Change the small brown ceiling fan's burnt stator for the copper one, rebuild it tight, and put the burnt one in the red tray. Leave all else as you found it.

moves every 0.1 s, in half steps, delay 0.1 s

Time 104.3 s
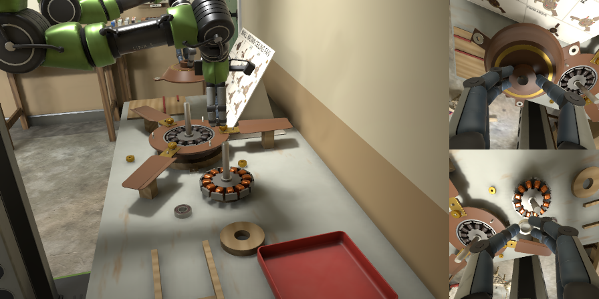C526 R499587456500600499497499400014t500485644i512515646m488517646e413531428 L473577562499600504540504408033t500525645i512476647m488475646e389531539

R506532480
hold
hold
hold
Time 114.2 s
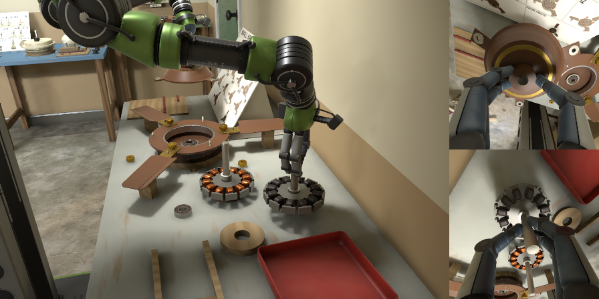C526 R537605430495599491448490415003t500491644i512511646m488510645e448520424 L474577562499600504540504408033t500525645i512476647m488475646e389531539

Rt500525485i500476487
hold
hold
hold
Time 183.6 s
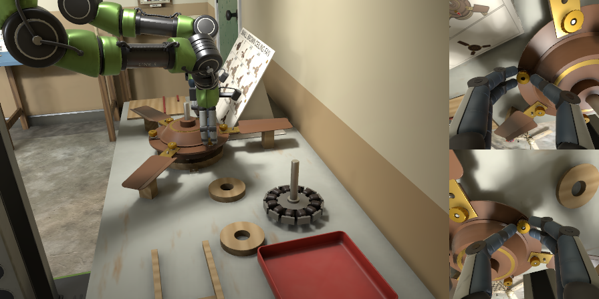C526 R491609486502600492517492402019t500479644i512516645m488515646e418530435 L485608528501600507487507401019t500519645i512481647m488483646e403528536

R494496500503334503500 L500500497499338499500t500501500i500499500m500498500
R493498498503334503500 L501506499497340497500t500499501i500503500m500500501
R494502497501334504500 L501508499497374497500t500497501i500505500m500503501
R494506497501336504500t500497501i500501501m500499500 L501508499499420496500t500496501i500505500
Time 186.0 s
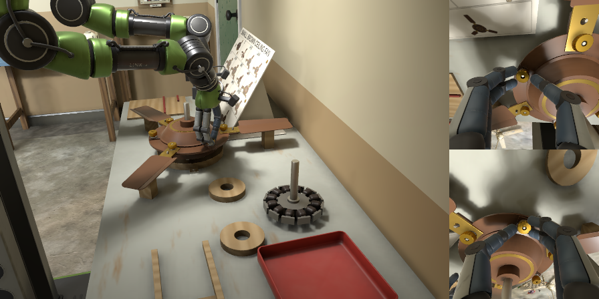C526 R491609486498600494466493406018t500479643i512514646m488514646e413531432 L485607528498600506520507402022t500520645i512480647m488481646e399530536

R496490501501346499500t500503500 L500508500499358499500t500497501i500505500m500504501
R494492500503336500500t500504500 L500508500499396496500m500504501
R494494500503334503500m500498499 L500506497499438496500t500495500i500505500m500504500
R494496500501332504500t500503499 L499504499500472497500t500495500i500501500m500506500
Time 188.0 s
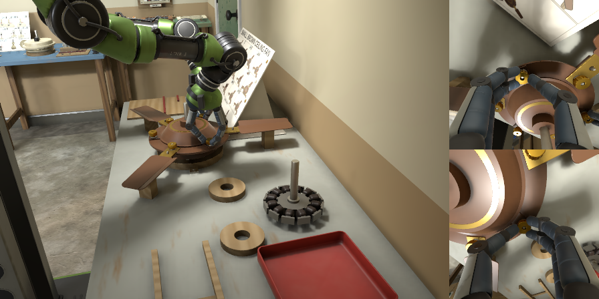C526 R490610486506600498594493465010t500484643i512512646m488509645e431526442 L485609528497600507545507411010t500514644i512485646m488487646e395530535

R501496504501664501500t500523489i500478489m500482491 L496500498497666500500t500470482i500527486m500524488
R501496504503668500500t500526486i500475487m500479489 L497498500496668501500t500469481i500529485m500525487
R503498503503668500500t500529483i500473485m500477487 L497498500497668503500
R503498503503666500500i500472485m500476487 L497498500497654503500t500479489i500520491m500517492
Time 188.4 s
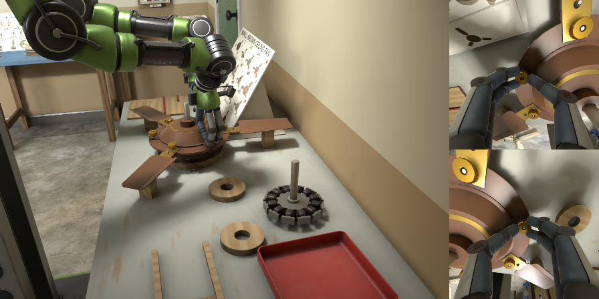C526 R490610486502600493533493406010t500484643i512512646m488509645e421529436 L484609528504600506460507409010t500513644i512485646m488487646e406528536

R504498502501660499500t500526486i500475487m500479489 L497498500498608504500t500495498i500505499m500504499
R504496502503650497500t500529484i500472485m500476487 L499498499498558504500t500501500i500499500m500499500
R506496503504610496500t500526487i500475487m500478489 L500498497500522503500t500502500i500498500m500498500
R504496502504566496500t500529484i500472485m500476487 Lt500502500i500497500m500497500
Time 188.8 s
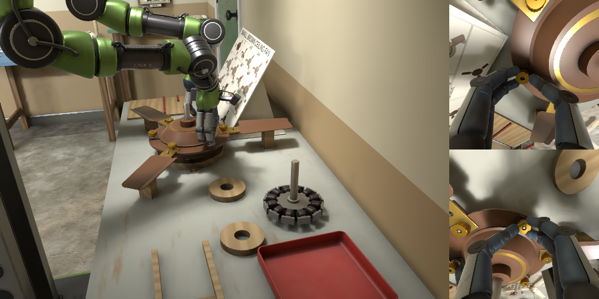C526 R490610486496600494455493411010t500484643i512512646m488510645e412531432 L484609528505600503424506435015t500516644i512483647m488485646e413525536

Rm500475486 Lt500502500i500497500m500497500
hold
hold
Lm500500499
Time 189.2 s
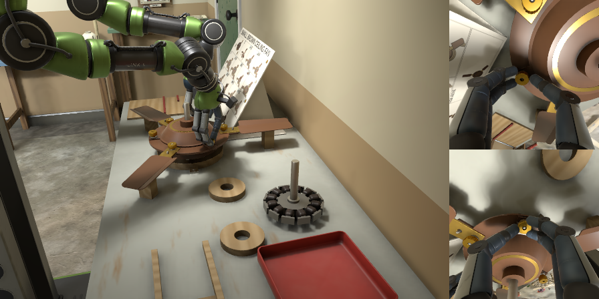C526 R490610486496600496444494417010t500484643i512512646m488510646e411531432 L484609528504600503423506436020t500518644i512481647m488481647e413525535

Rt500523488i500477488m500479489 L497500500500494500500m500501499
R504496499499498499500t500509497i500491497m500492497 L500496500500456500500
R504494499499496499500t500499500i500501500m500501500 L500490500500410500500
R503482500t500498500i500502500m500501500 L501488499500370500500
R500466500499494499500t500500499i500499499m500498499 L500488497500350500500
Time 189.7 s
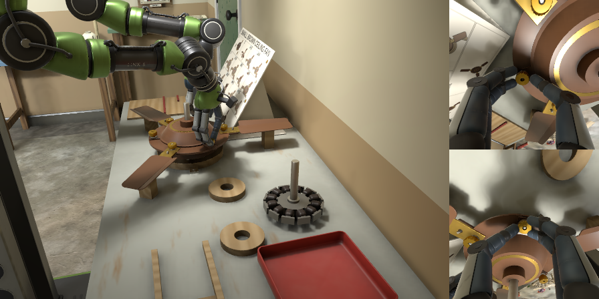C526 R491610486497600495445494417014t500483643i512514647m488513647e411531432 L484609528503600505442506419020t500518644i512480647m488482646e409527536

R489442502500478500500t500499500i500499499m500498499 L500490497499342499500t500501500m500499500
R473422509500456500500t500496501i500504500m500503499 L500494497499338499500
R448422515499424501500t500495502i500508500m500509500 L500502500499336499500t500502501m500498501
R431428523499394501500 L500508500499342499500t500499501i500503500m500502501
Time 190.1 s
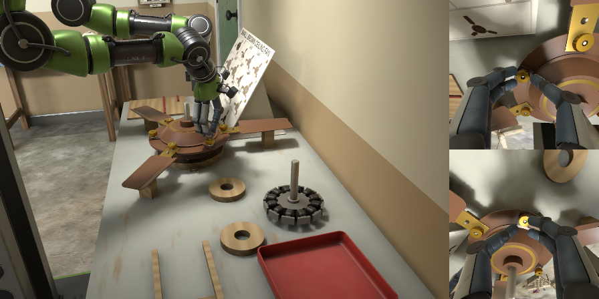C526 R489601487498600495456495410018t500480643i512516646m488515646e409531430 L485608528498600507521507403021t500519645i512480647m488481646e397530536

R418442527499374501500 L501508499499380496500t500497501i500505500m500504501
R414454531500362500500t500499501m500503500 L501508499499426496500t500496500i500505500m500505500
R412466532501358501500t500499501 L501504499500464494500t500495500i500505500m500506500
R412478532501358501500 L499504499500488497500t500499500i500501500m500501500
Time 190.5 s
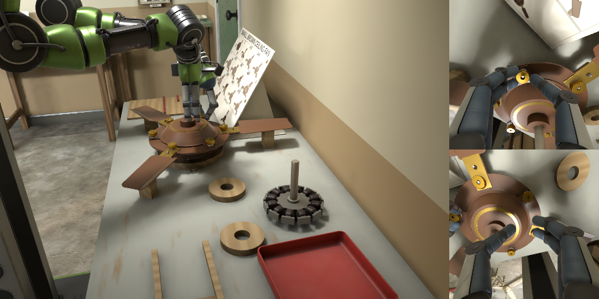C526 R478592491502600494518493402027t500477645i512522646m488522646e408531430 L485609528495600504574506433016t500517646i512483647m488484647e391531535

R411492533500358503500 L497502497501536499500t500492497i500507497m500507497
R410504532500358503500 L496502498501590501500t500484492i500514494m500513494
R410516532498358504500 L496500498500634500500t500478489i500519492m500518492
R411526531498362504500 L496500498500656500500t500479489m500516493
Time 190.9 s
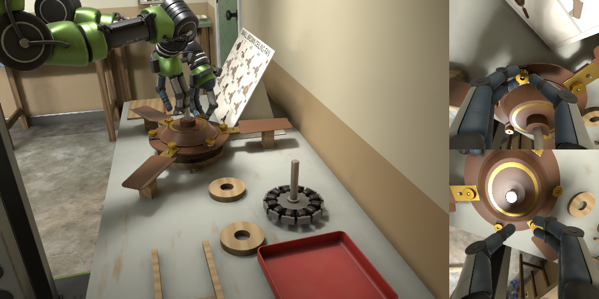C526 R465591496506600497580493440028t500477646i512522646m488522646e409531433 L485609528496600506559507419012t500515645i512485646m488486646e394530535

R417542528498378504500 L496498498497666500500
R427556524500400503500 L496498498497668500500m500515494
R448562518500428503500 L497498500496670501500
R471560510500450503500 L497498500497664503500t500484493i500515494m500512495
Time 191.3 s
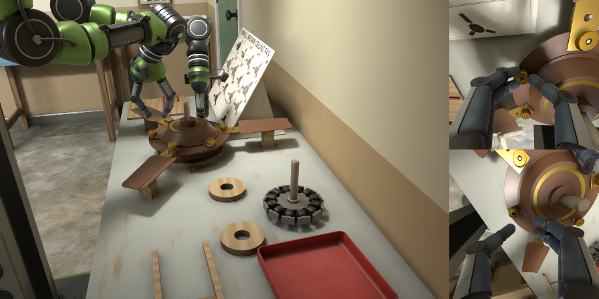C526 R452597501507600500600493500028t500477646i512522646m488522646e410531436 L484609528502600507477507403011t500514644i512485646m488487646e406528536

R486544502500470503500 L497498500497622503500t500494497i500506498m500505498
Lt500501500i500499500m500499500
R499510499500494500500 Lt500502500i500498500m500498500
Lt500502500i500497500m500497500
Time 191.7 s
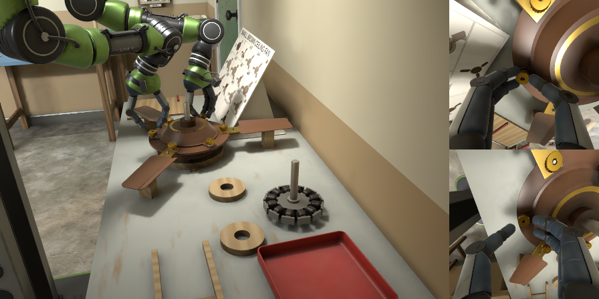C526 R450604502505600501598495517028t500477646i512522646m488522646e411530438 L484609529505600503425506434014t500516644i512484646m488485646e412526536

Lt500502500i500497500m500497500
hold
hold
hold
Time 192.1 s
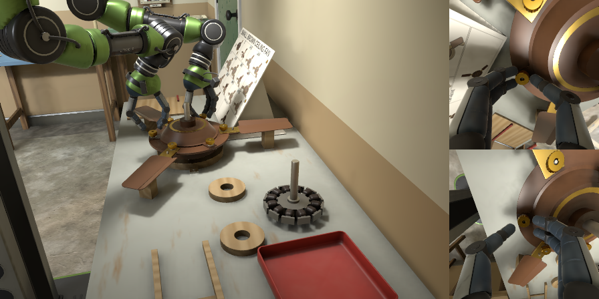C526 R450604502505600501598494517028t500477646i512522646m488522646e411530438 L484609528505600503423505436020t500519644i512481647m488482646e413525536

R497498500
L499498499
R497500500500502500500t500502499 L499496499501478499500
R496506501500506500500t500505498i500497499m500497499 L500492497501434499500
R496516501500508500500t500501500i500499500m500499500 L501488499501388499500
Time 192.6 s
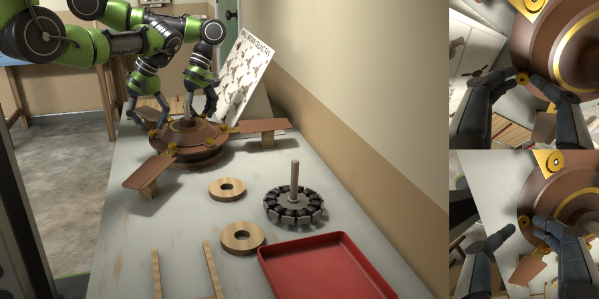C526 R450605502505600501599495516026t500479645i512521646m488522646e411530438 L484609528505600504430506429020t500519644i512480647m488482646e412526536

R496528501t500504499i500497499m500497499 L501486499500358500500
R497532500500504500500t500502501i500497501m500497501 L501488499500344500500m500499500
R497526500t500503501i500497501m500497501 L500492497497340500500t500502500i500499500
Rt500503501i500497501m500497501 L500498497499338499500t500502501
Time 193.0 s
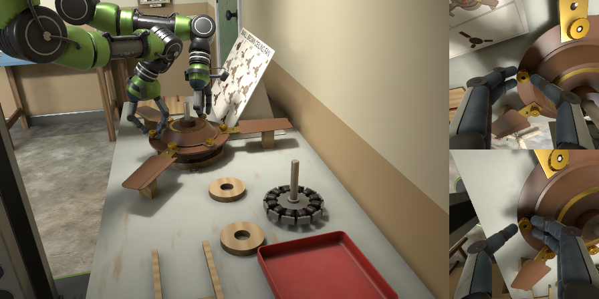C526 R450609502505600501599495513020t500482645i512518646m488519646e412530439 L485608528500600507500507400021t500519644i512480647m488481646e401529536

R499506499500498500500t500504500i500495500m500495500 L501506499499338499500t500502501m500499500
R499500499500496500500t500505500i500495500m500495500 L501508499497358497500t500497501i500505500m500504501
R499500499500494500500t500499500i500498500m500499500 L501508499499402496500t500496500
R499500499500516500500t500508497i500494498m500494498 L501506499499446496500t500495500i500505500m500504500
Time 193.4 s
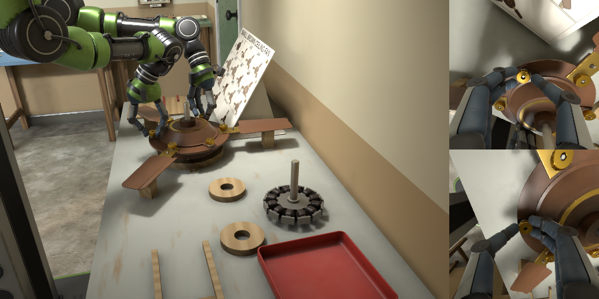C526 R450609502505600501599495515016t500483646i512516647m488517647e412530439 L485609528495600504570507428018t500518645i512483647m488483647e392531535

R499500501501564499500t500517492i500487495m500487495 L500504497500474497500t500495500i500505500m500506500
R499500501501612499500t500523488i500482492m500482492 L499502499501510499500t500497499i500503499m500503499
R499500501501644499500i500484493 L497502497501564499500t500489495i500509496m500510496
R501498501500660500500i500484493m500482492 L494502497500614500500t500482491i500516493m500516493
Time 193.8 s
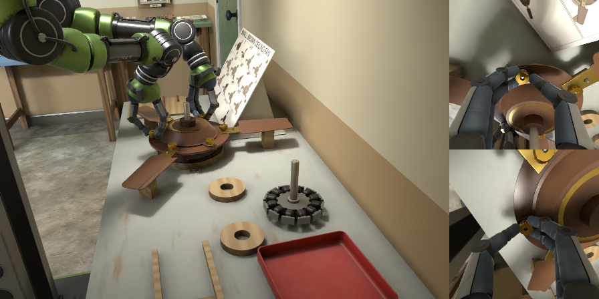C526 R450610502506600498596494472011t500486644i512513646m488515646e409531435 L485609528496600504571506430014t500516645i512485646m488485647e391531535

R501498501501664501500t500521490 L494500497500648500500t500483492i500513494m500513494
R501498499501666501500 L496500498497660500500i500513495
R501498499503664500500 L496498498497664500500t500482491i500515494m500513495
R501498499503658500500 L496498498497660500500t500479490i500517493m500515494
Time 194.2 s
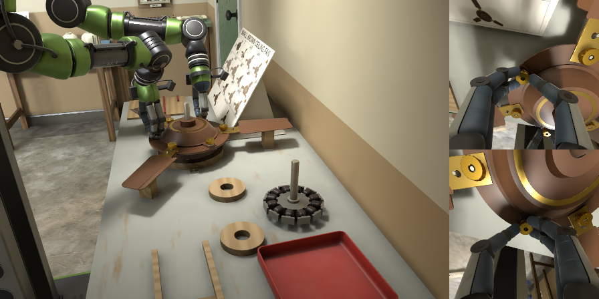C526 R450610503502600493540493409011t500486644i512513646m488515646e402532426 L484609528501600507500507400011t500515644i512486646m488487646e401529536

R500498497504646499500 L496498498499648501500
R500498497504634499500t500520491i500486494m500483494 L497498500499638501500t500481491i500516494m500514494
R499498499503604497500t500510496i500493497m500492497 L499498499500606503500t500491496i500508497m500507497
Rt500500499i500501500m500501500 Lt500501500i500500501m500500501
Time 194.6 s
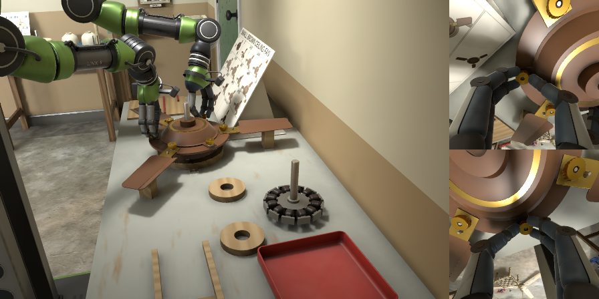C526 R451610503498600494469493405012t500485645i512513646m488515646e398531421 L484609529505600504432506427012t500515644i512485646m488487646e411526536

R496496501501506499500t500499500i500502500m500502500 L500496497500508503500t500502500i500498500m500499500
R494492500501454499500t500498500i500502500m500502500 L500492497499454501500t500502500i500497500m500498500
R494490500500412500500t500497500i500503500m500503500 L502490496500412500500t500502500i500497499m500498499
R494488500500382500500 L500488497500380500500
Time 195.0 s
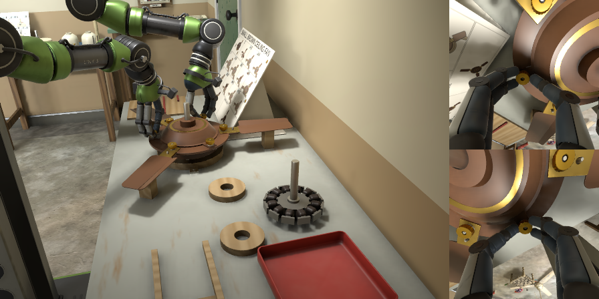C526 R450609502499600494477494403019t500482645i512517646m488518647e398531421 L484609528504600505439506421018t500518644i512483646m488483646e410526536

R494488500503360500500 L500488497500360500500m500499499
R496490501503346500500 L499490499499348499500
R496492501504340502500 L501494499499342499500
R497496500501338501500 L501502499499338499500t500501500m500498500
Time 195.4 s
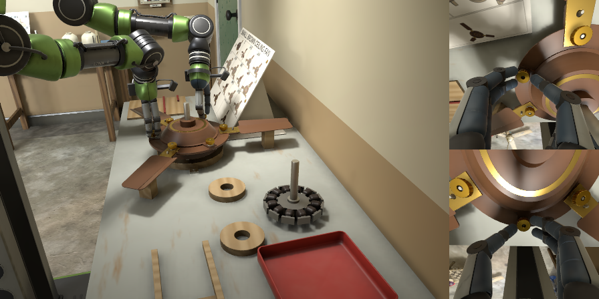C526 R450608502504600494551493414021t500480645i512518646m488520647e402532426 L485608528499600507511507401020t500519645i512481646m488482645e400529536

R497498500501338501500t500499500i500502500 L501508499499342499500t500499501i500501501m500501501
R497504497500338503500t500499501 L501510499497380497500t500497501i500503501m500502501
R497508497500344503500t500501501i500497500m500496500 L501508499499426496500m500503501
R497510497497380503500t500503501i500495500m500495500 L501504499499464496500t500495500i500505500m500504500
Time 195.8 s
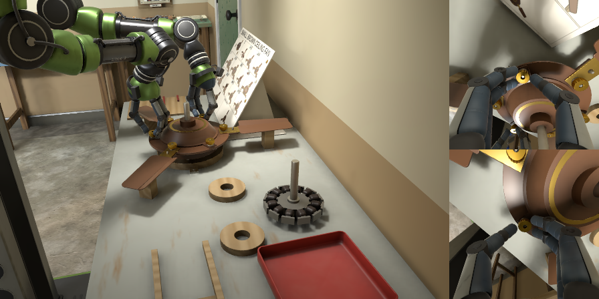C526 R450609502507600500598494482022t500480645i512519646m488519647e409531435 L485609528495600504572506431017t500517646i512483647m488483647e391531535

R497508497497424503500t500505500m500495500 L499502499501488499500t500495500i500500499m500499500
Rt500505500i500495500m500498500 L497502497501536499500t500497499i500503499m500503499
R497502497499488501500t500503500i500501500m500500499 L494502497501590499500t500489494i500510496m500511496
R499502499500536500500t500507497i500494498m500493498 L494502497500634500500t500481490i500517494m500517493
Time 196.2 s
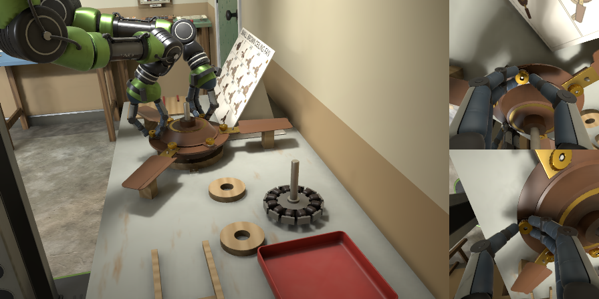C526 R450609502505600501599495515015t500484646i512516647m488516647e412530439 L485609528496600505565506425014t500515645i512484646m488485646e392531535

R499502501500588500500t500515493i500487495m500486495 L494500497500656500500t500478489i500518493m500517493
R500502503499632499500t500516492i500486494m500485494 L496498498497664500500t500479490m500515494
R500500503500654500500t500518491i500486494m500484494 L496498498497668500500
R500500500500664500500t500520490i500485494m500483493 L496498501499668501500
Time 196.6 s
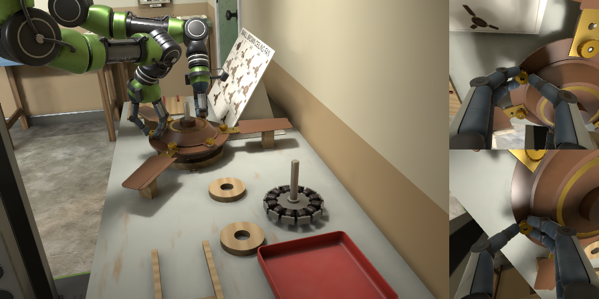C526 R450610502506600497592494462012t500485644i512513646m488515646e409531434 L484610528502600507488507401011t500514644i512485646m488486645e403529536

R500500500501666501500i500485494m500482493 L497498500499662501500t500483493i500514495m500512496
R500500500503666500500 L497498500498622504500t500494497i500505498m500505498
R501500499503662500500 L499496499498570504500t500501500i500499500m500499500
R500498500504652499500 L500494497500502503500t500502500i500498500m500498500
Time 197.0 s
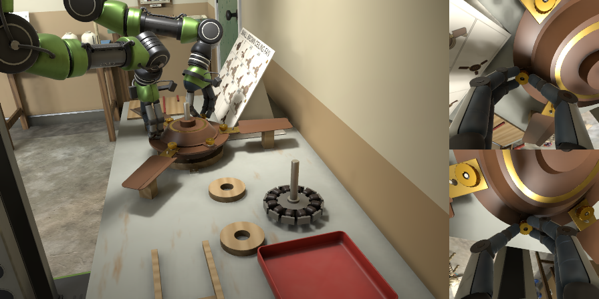C526 R450610503502600493531493405011t500485644i512513646m488514646e401532425 L484609528505600503426506433014t500516644i512484646m488485646e412526536

R499498499504642499500 L500492497501446501500t500502500i500497500m500497500
R499498499504624499500t500515494i500490496m500488495 L503488497500404500500t500502500
R497500500504584499500t500505498i500497499m500496499 L501488499500376500500
R497498500503538497500t500499500i500501500m500501500 L501488499500360500500
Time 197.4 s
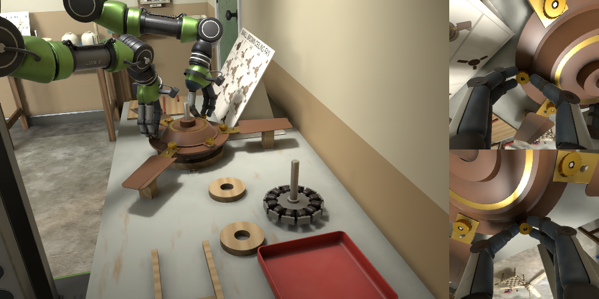C526 R451610502497600494464493407012t500484645i512513646m488515646e398531421 L485608528503600506456506411019t500518645i512481646m488482646e408527536

R496496501501478499500t500498500i500502500m500502500 L500492497499360499500
R494492500501434499500t500497500i500503500m500503500 L500494497499366499500
R494490500500396500500i500503500m500503500 L500500500499368499500t500502500i500499500m500498500
R496488501501370499500 L500506500499360499500
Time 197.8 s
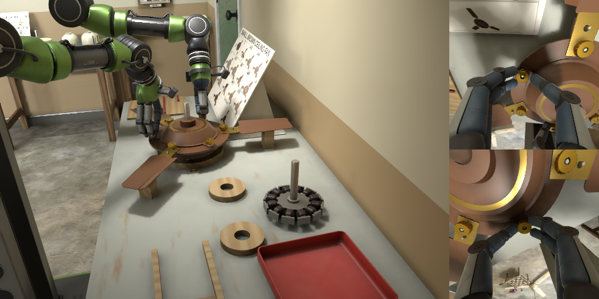C526 R450609502499600493485493401020t500480645i512516646m488518646e398531421 L485608528498600506527507404020t500519645i512481646m488482646e398530536

R497488503503352500500t500500499 L500510500499372499500t500497501i500504501m500503501
R497490503503344500500 L501510499500408497500t500497501
R496494501503340503500 L501506499500448497500t500496500i500505500m500504500
R497498500501338501500t500500501i500502500m500501500 L499504499500476497500t500495500i500501500m500505500
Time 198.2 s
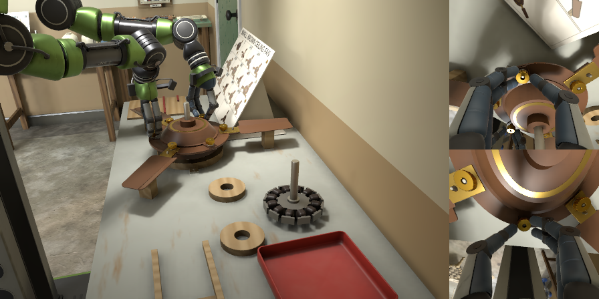C526 R450608502505600495559493420021t500480644i512518646m488519646e403532427 L485609528495600504574506433016t500517645i512483647m488483647e391531535

R499502499500338503500t500499501 L499502499500512497500t500499500i500502500m500501500
R499506496500338503500i500502500m500501500 L496502498500564500500t500493497i500508497m500507497
R497508497500360503500t500504500i500496500m500495500 L494502497500614500500t500485493i500515494m500514494
R497508497499402501500m500495500 L494500497500646500500t500478488i500520491m500518492
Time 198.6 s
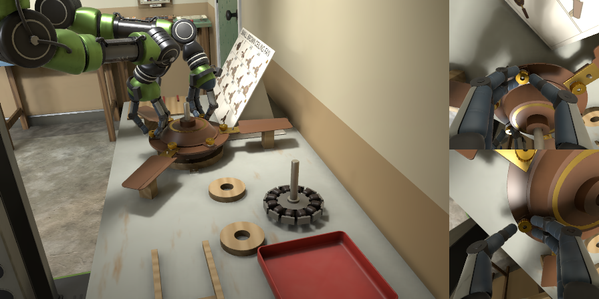C526 R450609502506600501599494491021t500481645i512519646m488519647e410531436 L485609528496600505558506419013t500515645i512485646m488486646e393531535

R497506497499446501500m500495500 L494500497499660499500i500518492m500516493
R497504497499474501500t500504500i500499500m500499500 L496498498497666500500t500479490m500515494
R499502499499510501500t500506498i500495499m500495498 L497498500499668501500
R499502501497562500500t500514494i500489496m500488495 L497498500499670501500
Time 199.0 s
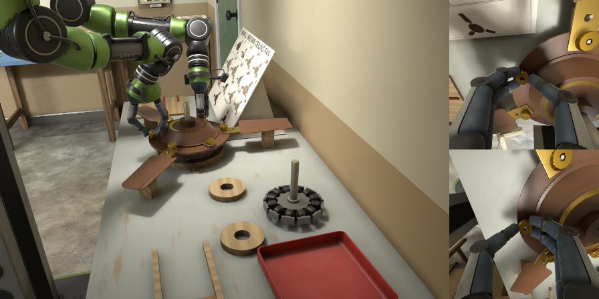C526 R450610502505600502599495514015t500484645i512516646m488516647e412530439 L484610528502600507477507403011t500514644i512485646m488487646e404528536

R500502503499612499500t500520489i500482492m500482492 L497498500497646503500t500489495i500510496m500509497
R500500503500646500500i500484493 L499496499497598503500t500499500i500501500m500501500
R501500501500660500500t500519491i500484494m500481493 L500494497498528504500t500501500i500499500m500499500
R501498501501664501500i500485494m500482493 L502492496500452503500t500502500i500497500m500497500
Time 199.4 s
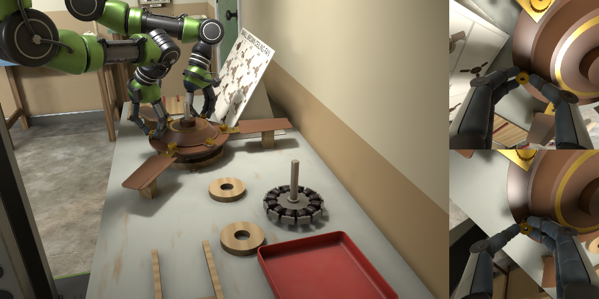C526 R450610503506600497587494452011t500486644i512513645m488515646e408531433 L484609528505600503426506433014t500516645i512484647m488485646e412526536

R500498500503664500500 L502488496501394501500t500502500i500497500m500497500
R500500500503662500500 L502486496500362500500
R500500500503658497500 L500486497500352500500t500501499m500499499
R500500500503646497500 L500492497499360499500
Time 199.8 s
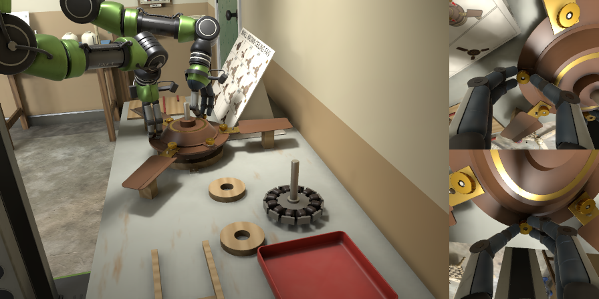C526 R450610503501600493520493402011t500485644i512513645m488514646e401531424 L485608528501600506477506403019t500518644i512481647m488482646e405528536

R499498499503636497500i500487494m500483493 L500496497499368499500i500499500m500499500
R500498500504604499500t500509496i500493497m500492497 L501502499499368499500t500502501m500498501
Rt500499500i500500501m500501500 L500508500499358499500t500503502i500501500
R497498500503528497500t500499500i500501500m500502500 L500510500500378497500t500499502i500505500m500504501
